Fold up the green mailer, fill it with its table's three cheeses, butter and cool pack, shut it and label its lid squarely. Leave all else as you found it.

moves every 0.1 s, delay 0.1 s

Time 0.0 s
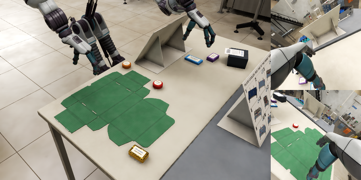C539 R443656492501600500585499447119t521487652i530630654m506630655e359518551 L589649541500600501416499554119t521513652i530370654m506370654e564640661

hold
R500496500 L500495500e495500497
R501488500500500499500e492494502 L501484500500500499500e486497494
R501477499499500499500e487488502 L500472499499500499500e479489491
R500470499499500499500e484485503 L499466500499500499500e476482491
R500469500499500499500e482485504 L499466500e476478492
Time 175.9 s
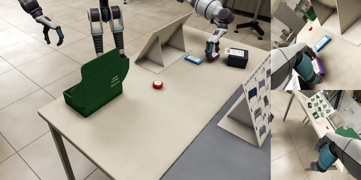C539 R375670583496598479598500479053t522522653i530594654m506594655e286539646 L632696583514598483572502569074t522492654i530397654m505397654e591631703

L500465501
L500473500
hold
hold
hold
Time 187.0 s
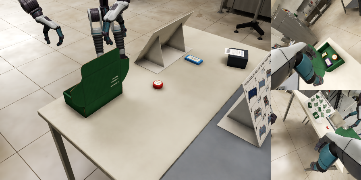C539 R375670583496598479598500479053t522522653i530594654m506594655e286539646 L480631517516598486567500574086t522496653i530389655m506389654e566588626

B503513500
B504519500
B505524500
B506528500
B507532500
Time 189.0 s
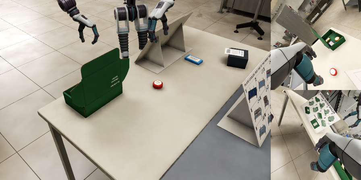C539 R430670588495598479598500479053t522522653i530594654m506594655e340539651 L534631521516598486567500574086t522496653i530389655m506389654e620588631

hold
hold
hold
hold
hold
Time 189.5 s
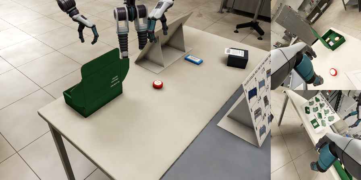C539 R429670588496598479598500479053t522522653i530594654m506594655e340539651 L534631521516598486567500574086t522496653i530389655m506389654e620588631

hold
hold
hold
R501500500
R503501499
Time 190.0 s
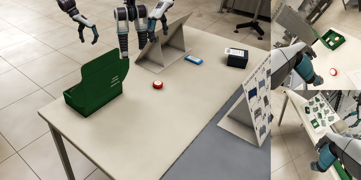C539 R429670588496598479598500479053t522522653i530594654m506594655e340539651 L534631521516598486567500574086t522496653i530389655m506389654e620588631

R506501498
R508502496501499499500
R510502495
R513502493501499499500
R516502493501499499500
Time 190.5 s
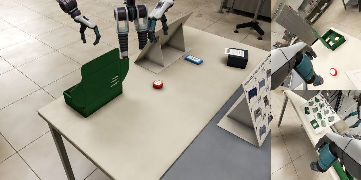C539 R433671586497598480598499480053t522522653i530594654m506594655e339543651 L534631521516598486567500574086t522496653i530389655m506389654e620588631

R518502491501499499500
R519502490501499499500
R520501487500499499500
R521500486500499499500
R523500485
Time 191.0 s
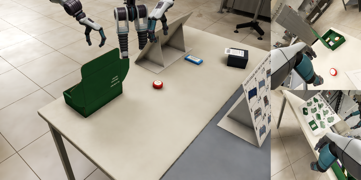C539 R443672579499598482598498482053t522522653i530594654m506594655e339562649 L534631521516598486567500574086t522496653i530389655m506389654e620588631

R523499484500500499500
R523498482501501499500
R523496481
R523496481500502499500e511545496
R522495480500503500500e513546496
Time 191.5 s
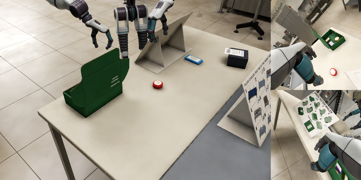C539 R454671571500599483598497482053t522522653i530594654m506594655e342580647 L534631521516598486567500574086t522496653i530389655m506389654e620588631

R521494480500504500500e516546496
R521492479500505500500e518545495
R519492479501505500500e520544495
R517493481502506500500e522543495
R516490480501506499500e523541496
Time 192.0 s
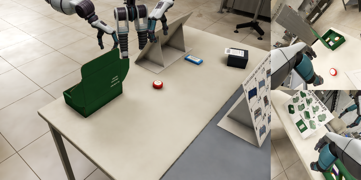C539 R464667560499599485596497473052t522522653i530594654m506594655e352607644 L534631521516598486567500574086t522496653i530389655m506389654e620588631

R514491482501507500500e525540496
R513493484502507500500e526538495
R512492484502507500500e527534495
R511492485503507500500e527532495
R509493488503507500500e527529496
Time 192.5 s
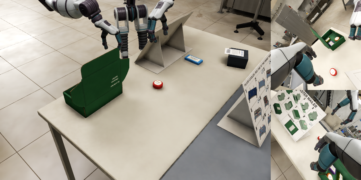C539 R470662551499599490592497461052t522522653i530594654m506594655e366626641 L534630521516598486567500574086t522496653i530389655m506389654e620588631

R508495490503506500500e526527497
R507494490503506499500e524524497
R506495492503506499500e523521497
R505498495503505500500e521518498
R505496495503505500500e519514497
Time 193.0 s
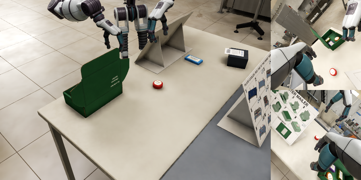C539 R473660547500600496588498452052t522522653i530594654m506594655e376636640 L534631521516598486567500574086t522496653i530389655m506389654e620588631

R504496495502504500500e516512497
R503499497502503500500e513510498
R502499498502502500500e510508499
R501497498e507504499
hold
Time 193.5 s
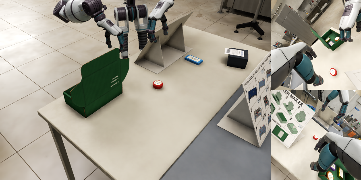C539 R475659545500600500585500447052t522522653i530594654m506594655e384643638 L534630521516598486567500574086t522496653i530389655m506389654e620588631

hold
hold
hold
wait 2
R500499499
R500497499
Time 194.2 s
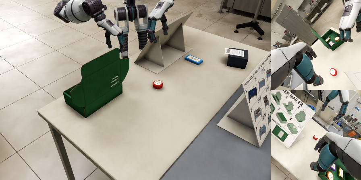C539 R475659545500600500585500447052t522522653i530594654m506594655e384643638 L534631521516598486567500574086t522496653i530389655m506389654e620588631

R500497499
hold
R500500500500501500500
hold
R502500499t500498501i500502501m500502500 L502501501t499498500i500502500m500501500
